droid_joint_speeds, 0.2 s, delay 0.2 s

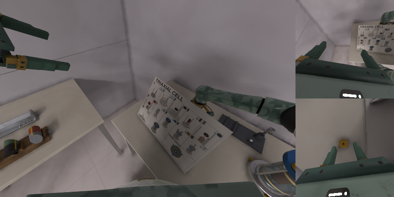R joints 69 50 -89 89 99 -86 33, 466 -305 892, -1 0 -100, -56 83 0, 52. L joints 80 72 -30 135 -115 93 -24, 396 230 1346, 69 -45 -57, -71 -59 -39, 110. Torso joints 411. Base. Camera 122 -3 1447, 68 -3 -73, -4 -100 0

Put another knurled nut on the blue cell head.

[0.00, 0.00, 0.00, 0.00, 0.00, 0.00, 0.00, 0.53, 0.00, 0.00, 0.00, 0.00, 0.00, 0.00, 0.00, 0.00, 0.000, 0.000, 0.000, 0.00]
